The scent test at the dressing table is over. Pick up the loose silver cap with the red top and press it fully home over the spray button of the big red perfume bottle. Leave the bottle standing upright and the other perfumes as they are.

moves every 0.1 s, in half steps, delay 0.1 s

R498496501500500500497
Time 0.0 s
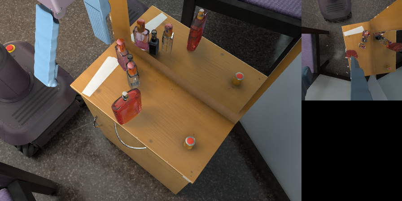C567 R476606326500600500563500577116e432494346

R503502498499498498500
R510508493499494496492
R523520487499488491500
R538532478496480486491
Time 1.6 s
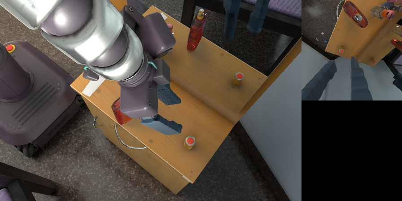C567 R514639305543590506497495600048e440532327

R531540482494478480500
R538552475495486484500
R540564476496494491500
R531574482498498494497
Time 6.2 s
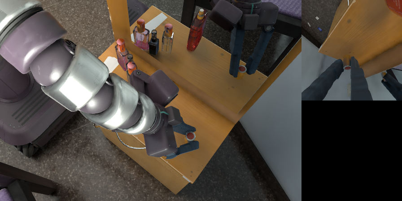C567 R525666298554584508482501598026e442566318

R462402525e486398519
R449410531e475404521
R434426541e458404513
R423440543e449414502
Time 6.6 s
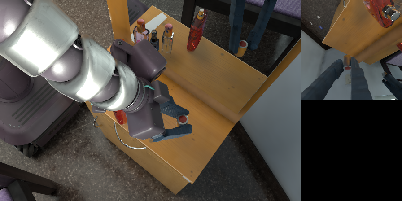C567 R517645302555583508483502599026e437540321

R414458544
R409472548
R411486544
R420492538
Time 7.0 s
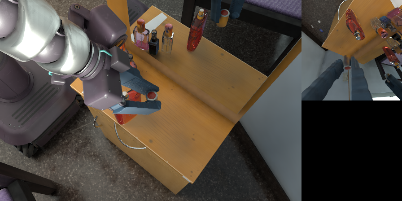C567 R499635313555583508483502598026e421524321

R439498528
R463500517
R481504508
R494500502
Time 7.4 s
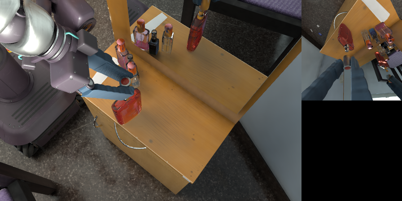C567 R486635319553584509482501598026e411520319

hold
hold
hold
hold
R496506501
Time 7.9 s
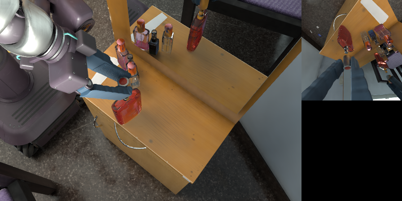C567 R485635319553585509482500598025e411520319

R494516499
R496522498
R497524499
R497522502
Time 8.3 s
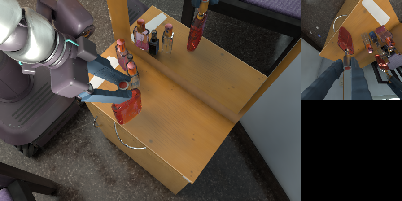C567 R485639319553585510481500598026e411523318

R497518502
R498510501
R501502502
R498498501
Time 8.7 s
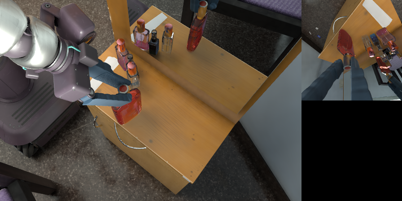C567 R485643319553585510482500598025e411528317

R496498498
R497498499
R501498502
hold
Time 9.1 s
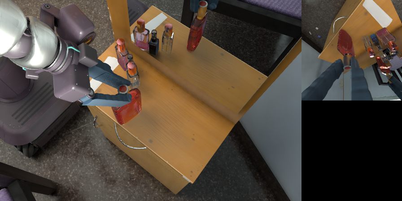C567 R485644319553584510482500598025e411528317

R497498499
R497498499
R501500502
R498500501
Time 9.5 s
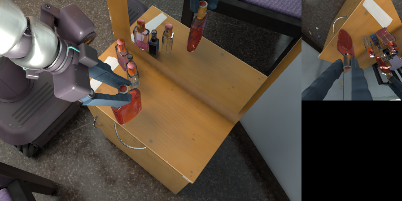C567 R485644319553584510482500598025e411528317

R494500499
R497498499
R500500500
hold
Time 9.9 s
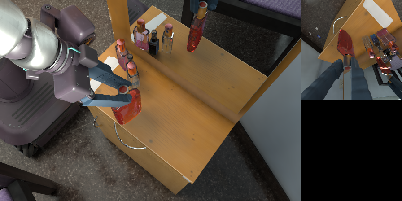C567 R485644319553584510482500598025e411529317

hold
R498496501
hold
R498498501
R498502501
R498508501
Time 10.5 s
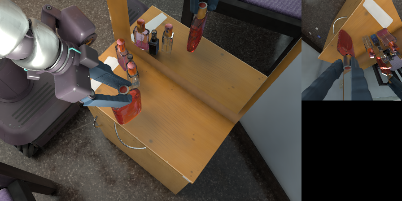C567 R485645319553584510482500598025e411529318

R498512501
R497512499
R498516501
R498520501
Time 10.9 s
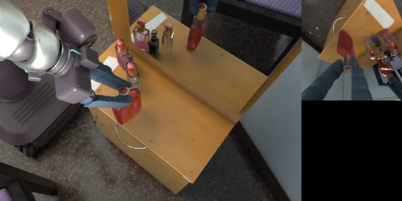C567 R485646319553584509481501598025e411531318

hold
hold
hold
hold
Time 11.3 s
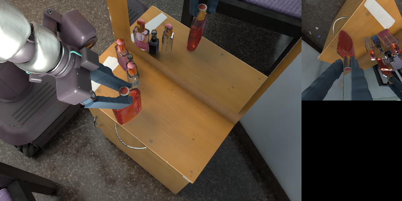C567 R485647319553584509481501598025e411532318

R498504501
R498496501
R498492501
R497488502
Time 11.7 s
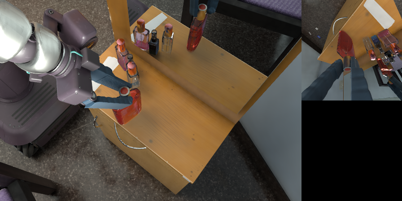C567 R485647319553584510482500598025e411532318

R497488499
hold
hold
R498494501
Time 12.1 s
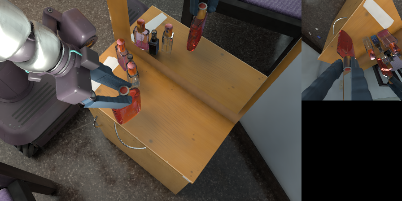C567 R485646319552585510482500598025e411530318

hold
R498500501
R498504501
hold
R497498499500500500510
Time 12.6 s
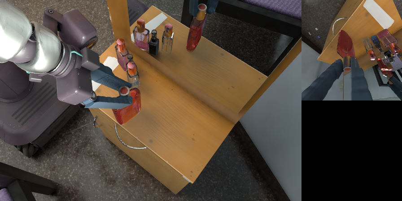C567 R485647319553585510482500598025e411531318

R497498499500500500509
hold
hold
R500498500
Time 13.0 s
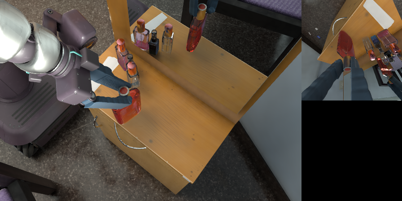C567 R485647319553584510482500598025e411532318

hold
hold
hold
R498496501500500500512
R497496502
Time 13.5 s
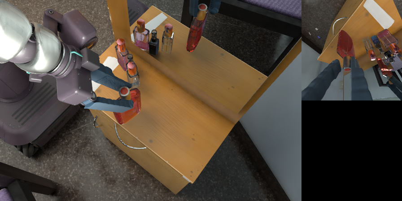C567 R485647319553585510482500598035e411532318

R498496504
R499496506
R499494506
R498486504
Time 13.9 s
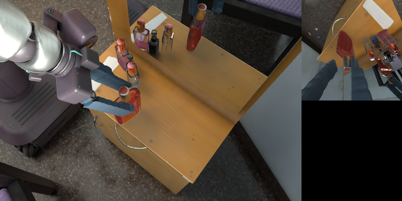C567 R485647320553585510482500598047e411531318

R498470501
R496446501
R489426498
R472424487
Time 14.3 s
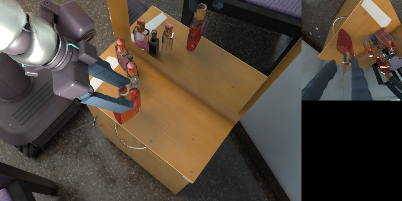C567 R484641320553585509482501598047e410525318

R460434479
R465452483
R476472492503498501500e485478495
R489488498e497490499
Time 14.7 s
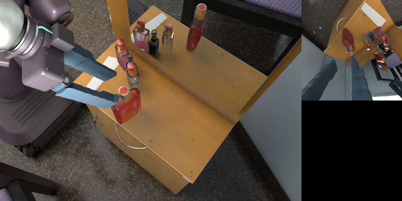C567 R477627316553584509482501598047e402513316

hold
hold
hold
hold
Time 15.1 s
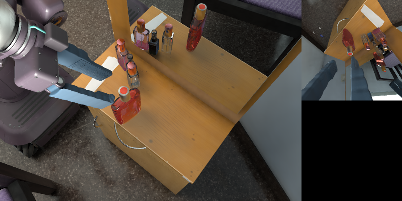C567 R476626316553584510482500598047e402511316

hold
hold
hold
hold
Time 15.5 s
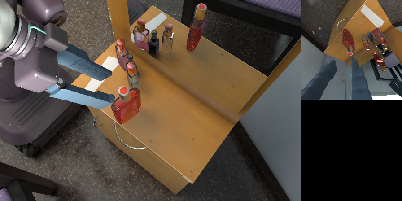C567 R476626316553584510482500598047e402511316

hold
hold
hold
hold
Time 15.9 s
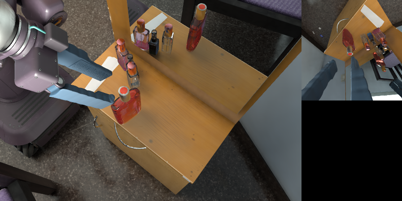C567 R476626316553584510482500598047e402511316

done
